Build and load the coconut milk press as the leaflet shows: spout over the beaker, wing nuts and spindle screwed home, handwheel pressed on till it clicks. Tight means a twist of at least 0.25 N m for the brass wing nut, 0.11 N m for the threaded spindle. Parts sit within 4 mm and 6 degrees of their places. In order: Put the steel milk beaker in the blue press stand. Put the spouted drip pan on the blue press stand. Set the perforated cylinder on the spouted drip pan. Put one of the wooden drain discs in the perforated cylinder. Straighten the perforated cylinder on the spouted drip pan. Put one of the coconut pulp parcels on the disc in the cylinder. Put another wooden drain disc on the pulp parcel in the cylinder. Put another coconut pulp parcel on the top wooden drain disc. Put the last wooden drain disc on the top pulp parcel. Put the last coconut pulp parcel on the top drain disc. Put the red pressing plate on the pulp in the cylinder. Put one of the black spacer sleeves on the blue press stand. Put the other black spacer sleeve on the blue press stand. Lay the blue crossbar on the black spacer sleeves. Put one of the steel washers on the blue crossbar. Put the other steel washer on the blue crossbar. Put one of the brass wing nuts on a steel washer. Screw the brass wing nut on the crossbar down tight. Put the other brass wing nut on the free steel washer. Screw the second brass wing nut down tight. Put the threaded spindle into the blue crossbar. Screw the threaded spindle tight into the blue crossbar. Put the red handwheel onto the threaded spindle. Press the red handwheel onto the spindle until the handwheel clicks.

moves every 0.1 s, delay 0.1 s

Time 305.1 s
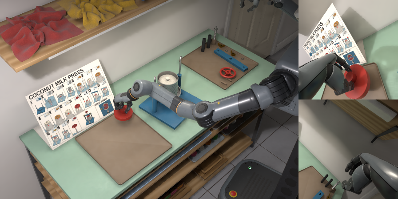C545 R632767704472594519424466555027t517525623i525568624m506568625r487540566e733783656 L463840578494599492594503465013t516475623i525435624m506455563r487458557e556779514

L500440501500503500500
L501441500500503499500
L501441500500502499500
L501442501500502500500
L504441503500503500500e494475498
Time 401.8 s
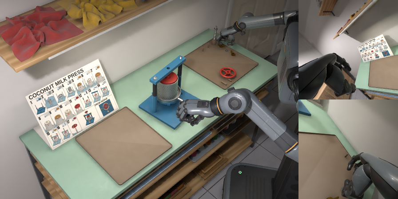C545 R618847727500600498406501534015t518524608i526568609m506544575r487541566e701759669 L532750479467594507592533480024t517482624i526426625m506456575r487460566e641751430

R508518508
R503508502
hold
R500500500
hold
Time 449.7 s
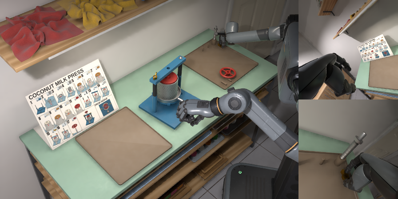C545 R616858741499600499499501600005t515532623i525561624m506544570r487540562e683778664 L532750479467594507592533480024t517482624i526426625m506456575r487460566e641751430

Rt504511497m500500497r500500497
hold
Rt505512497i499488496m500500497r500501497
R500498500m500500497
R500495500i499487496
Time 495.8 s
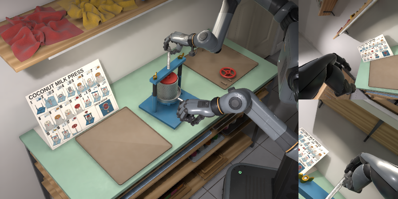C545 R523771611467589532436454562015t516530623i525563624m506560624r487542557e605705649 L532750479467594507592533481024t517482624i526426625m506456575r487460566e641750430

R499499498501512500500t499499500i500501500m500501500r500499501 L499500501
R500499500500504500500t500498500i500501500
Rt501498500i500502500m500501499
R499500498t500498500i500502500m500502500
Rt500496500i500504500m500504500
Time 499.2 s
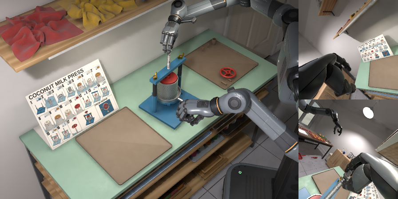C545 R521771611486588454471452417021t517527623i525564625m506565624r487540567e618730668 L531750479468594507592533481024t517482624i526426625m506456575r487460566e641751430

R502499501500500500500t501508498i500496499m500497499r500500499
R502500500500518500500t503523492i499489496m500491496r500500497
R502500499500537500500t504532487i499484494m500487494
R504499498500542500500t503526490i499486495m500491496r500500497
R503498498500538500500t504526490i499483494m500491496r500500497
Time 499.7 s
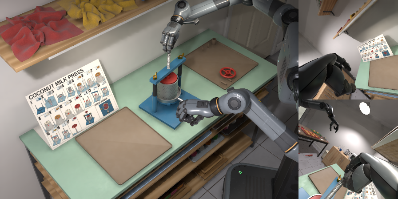C545 R522771612476588459452453426013t516531622i525563625m506559623r487540564e626728673 L532750479468594507592533480024t517482624i526426625m506456575r487460566e641751430

R501498497500534500500t505528489i499482493m500489495r500500497
R501497495499535501500t506530487i498481493m500488494r500500497
R500497495499538502500t505528489i499483494m500489495r500500497e494459489
R500497496500541501500t505526490i499485494m500491496e484466484
R500498496501544499500t505524492i499487496m500493497r500501497e470476477
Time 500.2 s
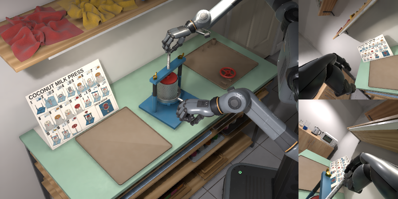C545 R523771611454588486414453481013t515531623i525562625m506559623r487540560e631709673 L532750480468594507592533480024t517482624i526426625m506456575r487460566e641751430

R499498496501546499500t505520493i499489496m500494497e457485469
R499499496502549500500t505518495i499490497m500495498e448490460
R497499496502552500500t505516495i499491497m500496498r500501499e441498447
R497499496502551499500t503511497i499494498m500498499e446500440
R498499496501533499500t500504499i500498499m500499499e467499456
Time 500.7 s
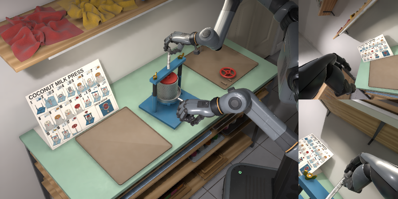C545 R523772612460589523425454548014t516530623i525562625m506559623r487541557e611705657 L532750479467594507592533480024t517482624i526426625m506456575r487460566e641750430

R499498498501509500500t499500500i500501500m500501500r500499501 L499500501
R500498502500479501500t500498500m500501500
R500498504500456501500t500498500i500501500m500501500
R501499503500448500500t501499500i500503500m500502500 L503498501
R501500502500447500500t500498499i500504500m500504500e557514551 L501499500
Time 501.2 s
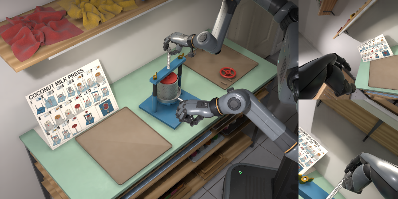C545 R522771611460589523424454546020t516527623i525564625m506561624r487541558e611704656 L532750479468594507592533480024t517482624i526426625m506456575r487460566e641750430

R500500502500450501500m500503500
R498500504500453501500
R498501503500455500500i500501500m500501500r500500501
R499502504500456499500t500501500m500501500
R499502506500457499500
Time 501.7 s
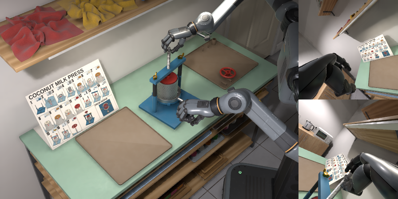C545 R522770610456588483417453470026t516524623i525568625m506565624r487541558e633713675 L532750479467594507592533480024t517482624i526426625m506456575r487460566e641751430

R497502507500456500500
R496501504499454500500t500501501m500501501r500500503
R496500501499458500500t501502501i500495500m500498501r500499508
R497498500499473500500t501503501i499494500m500497501
R499499500499487500500t501505500i499494500m500495500r500500505
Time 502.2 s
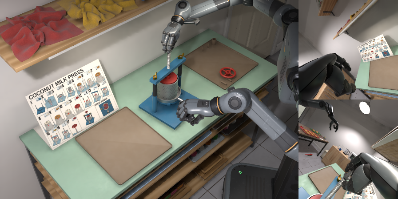C545 R522771612483588456467452418023t516526623i525566625m506565625r487540564e619731669 L532750479467594507592533480024t517482624i526426625m506456575r487460566e641751430

R501499500500493500500t500505500
R502500501500501500500t500503499i500497499m500499499
R502500500500520500500t502517495i499490497m500494497r500500498
R503500499500538500500t504528489i499484494m500488494r500500497
R504499498500541500500t504529488i499483493m500488494
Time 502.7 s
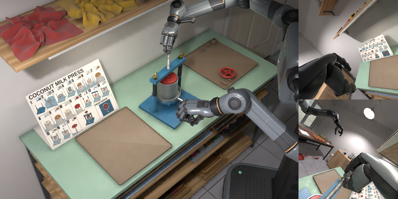C545 R522771611479588458457453423014t516530623i525563625m506559623r487540566e627729673 L531750479468594507592533480024t517482624i526426625m506456575r487460566e641751430

R504498498500537500500t505528489i499482493m500490496r500500497
R502498497500534500500t505525490r500500497
R501497495499533501500t506524491i499483494m500491496e504460496
R501496495499536502500t506522493i499486496m500493497r500500497e495459490
R501497495500540501500t506519494i499488497m500495498
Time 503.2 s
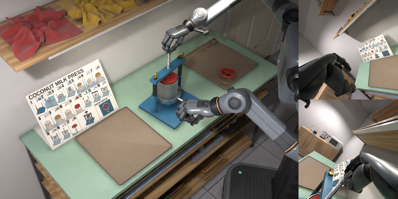C545 R522772611457588480418453467013t515531623i525562625m506558623r487540561e633713675 L532750479468594507592533480024t517482624i526426625m506456575r487460566e641750430

R501498495501543500500t505516496i499490497m500497499r500500497
R500498495501545499500t505512497i499492497m500499499e459484471
R499499495501547499500t504509498i499494498m500500499r500501498e449490460
R498499495501552500500t504507498i500495498m500501500e442496448
R497499495501552500500t503505499i500496499e445500440
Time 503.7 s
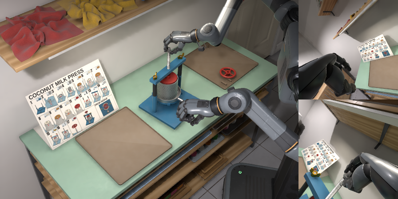C545 R523772612458589517420454538014t516530623i525562625m506559623r487541558e612706658 L532750479468594507592533480024t517482624i526426625m506456575r487460566e641751430

R498499495502536499500t501502500i500499500e463500453
R499498496502513499500t499500500i500501500r500499501
R499498500500482500500t500499500i500501500m500500499
R500499503500457501500t500498500i500501500m500500499e540492546
R502499504500447501500t500499500i500503500m500501500
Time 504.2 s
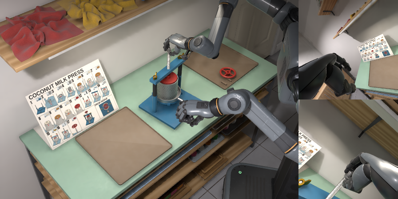C545 R522772611466589531434454560019t515527624i525563625m506561624r487540558e605705650 L531750478468594507592533481024t517482624i526426625m506456575r487460566e641751430

R502500503499447500500t500497500i501506500m500506501r500500501e558515553
R500501502500450500500i500504500m500506501r500500504
R498500503500453501500t501499500r500499506
R498500502500455500500i500500499m500502500r500500506
R499502504500456499500t501502500m500501500r500500504
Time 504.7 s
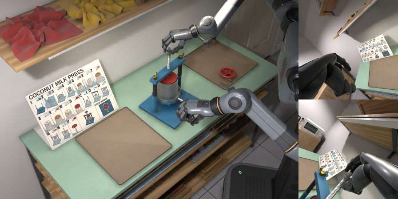C545 R522771611455588487415453478027t516524624i525569625m506567624r487540563e633713674 L532750479467594507592533480024t517482624i526426625m506456575r487460566e641751430

R499502506500457499500r500501503
R498502507500456500500m500501500
R496501504499454500500
R496500501498457500500t500504500i500498500m500497500
R497498500499471500500t500506500i500496500m500496500
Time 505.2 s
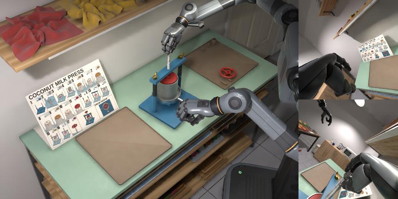C545 R522772612478588458457453423026t517526624i525568624m506568624r487540567e622731671 L532750479467594507592533480024t517482624i526426625m506456575r487460566e641751430

R499499499499487500500m500496500
R501499500500494500500t500500499i500496500m500496500
R501499500500500500500t500500499i500496500m500497500
R501500499500517500500t501510497i500497499m500497499r500500499
R502500499500536500500t503525492i499491497m500492496r500500497
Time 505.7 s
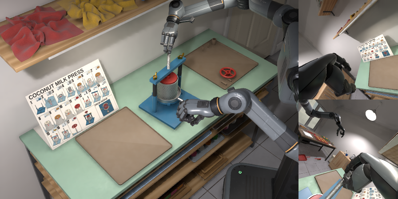C545 R522771611485588455470452418019t517528623i525563625m506562624r487540567e621731670 L532750479467594507592533480024t517482624i526426625m506456575r487460566e641751430

R504499499500541500500t504532488i499488495m500489494
R504499497500537500500t504525491i499488496m500492496r500500497
R502498496500534500500t505526490i499485495m500491496r500500497
R501497494499533501500t505527489i499484495m500489495r500500497
R500496494499536502500t506529488i499483494r500500497e495459490
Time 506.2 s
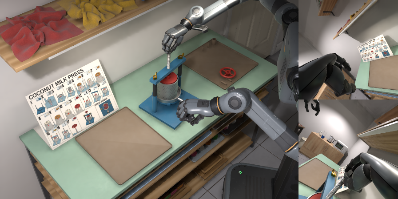C545 R523772612461589475423454456013t515533623i525564624m506560623r487541562e634717676 L532750479468594507592533480024t517482624i526426625m506456575r487460566e641750430

R500497495500539501500t506529488i499485495r500500497
R500498495501542499500t507526490i499489496m500493496
R499498495501545500500t507522492i499491497m500495497r500501497
R498498495501548500500t507519494i499492498m500496498e449490462
R497498495501552499500t506517494i499492497e441494448
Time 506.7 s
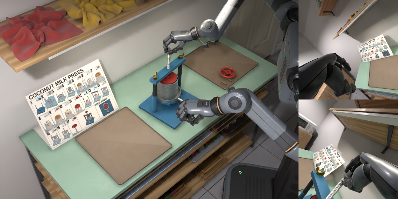C545 R523773612454589504412454514013t514532623i525563624m506559623r487541559e624708668 L532750479467594507592533480024t517482624i526426625m506456575r487460566e641751430

R496498495502553499500t504514496i499493498m500497498r500501499e442498437
R497498495502538500500t501506499i500497499m500499500r500500501e461501451
R498498496502518500500t499500500i500501500m500501500
R499498499t500499500i500501500m500501500r500499501 L501499503
R499498500500501500500t501499500i500502500m500501500
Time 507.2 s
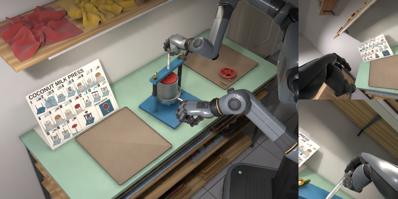C545 R523773611470589535443454568016t514530623i525565624m506561624r487542558e602707646 L531750479468594507592533481024t517482624i526426625m506456575r487460566e641751430

Rt501499500i500502500m500502500 L501500500
R498499498t500498499i500503500m500504500
Rt500498499i500501500
hold
Rt501499500
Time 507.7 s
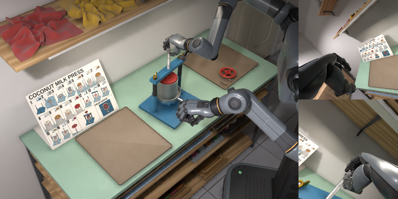C545 R523772611470589535443454568023t514527623i525568624m506564623r487541558e602707645 L532750479468594507592533480024t517482624i526426625m506456575r487460566e641751430

hold
hold
Rt500501500
Rt501500500m500501500r500499503
Ri500501500m500502501r500499506
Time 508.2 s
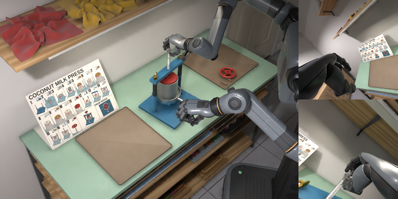C545 R523772611470589535443454568024t515526623i525567624m506565623r487541558e602707645 L532750479468594507592533480024t517482624i526426625m506456575r487460566e641751430

R501500502500484500500
R501501503500461500500m500502501r500500504e536491543
R503500504499449500500r500500503
R504500504499447500500e558509555
R503500504499449501500t501500501e555519546
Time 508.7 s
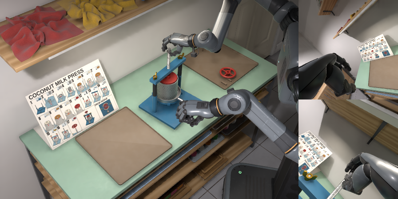C545 R522772611458589518419454536026t516525623i525568624m506567624r487540565e614705660 L532750479468594507592533480024t517482624i526426625m506456575r487460566e641751430

R500500503500452501500e544521533
R499500502500455501500
R499501502500456500500r500500501 L499501498
R500502505500457499500
R499502507499456499500
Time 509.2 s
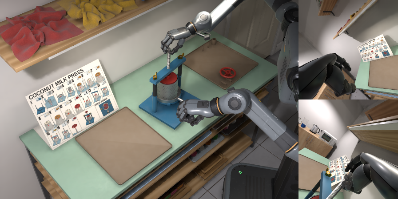C545 R522772610458588480420453463027t517524624i525568624m506568624r487540566e633717675 L532750479467594507592533480024t517482624i526426625m506456575r487460566e641751430

R497501505499455500500
R496500502499454500500t500503499i500499500m500499500
R498499500499466500500t500506499i500496500m500495500
R500499499499483500500t500506500
R501499499500493500500i500496500m500495500
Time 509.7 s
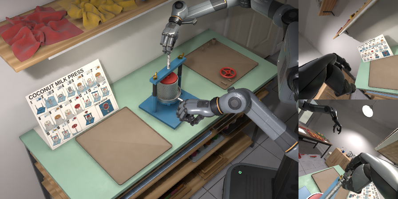C545 R522772611485588455470452417021t517528623i525566624m506565624r487540567e618732668 L531750479468594507592533481024t517482624i526426625m506456575r487460566e641751430

R502498500500497500500t500499500m500499500
R502500499500512500500t501511496i500495498m500496498r500500499
R501501498500532500500t503525490i499489496m500490495r500500497
R504500498500541500500t504536484i499484494m500485492
R504498498500538500500t505535484i499482493r500500497
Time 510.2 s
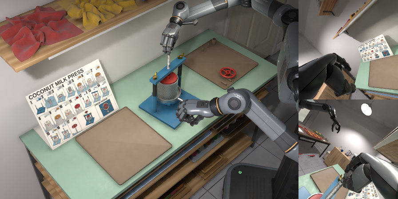C545 R522773612477588459455453424015t517531623i525564624m506560623r487540566e625730672 L531750479468594507592533480024t517482624i526426625m506456575r487460566e641751430

R502498497499534500500i498481493m500485493r500500497
R501497495499533501500t506532485r500500497
R500496494499535502500t506530487i499482494m500487494r500500497e497457492
R500496494500539501500t506528488i499484494m500488494r500500497e487462486
R500497495501542500500t506525491i499488496m500491496e476473481
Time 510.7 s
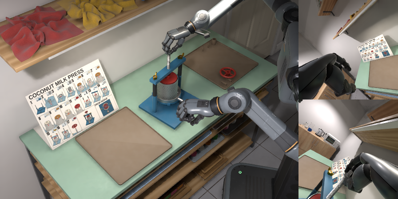C545 R523773611456588484415453475013t515532623i525563624m506559623r487540560e632712674 L532750480467594507592533480024t517482624i526426625m506456575r487460566e641751430

R499498495501544500500t505521493i499490497m500493497r500501498e463483474
R499498495501546500500t505517494i499491497m500495497r500501498e452490465
R498498495501550500500t504515496i499492498m500496498e444496453
R496499495501555499500t504513496i499493498m500496498r500501499e440500439
R497498495502543499500t501506498i500496499m500498499e455501446
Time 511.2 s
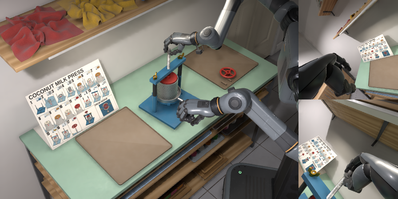C545 R523774612458589518421455540014t516531623i525564624m506559623r487541557e613707660 L532750479467594507592533480024t517482624i526426625m506456575r487460566e641751430

R498498496502522500500t499501500i500501500m500500501r500500501
R499498500501494501500t500499500i500501500m500501500 L500500502
R500498503500466501500t501499500i500502500m500501500
R501498503500450501500t501499500i500502500m500502499e550492552
R501500502500447500500t500499500i500504500m500503500e557504553 L501499501
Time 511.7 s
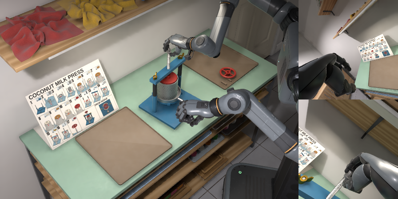C545 R523773611460589523424454546019t516528623i525565625m506561624r487541558e613706659 L532750479468594507592533480024t517482624i526426625m506456575r487460566e641751430

R500500502500448500500t500498499i500502500m500504500e555517546
R498500503500451501500m500502500 L499500499
R498499503500453501500i500499500
R499501503500456500500
R499502505500457499500t499501500
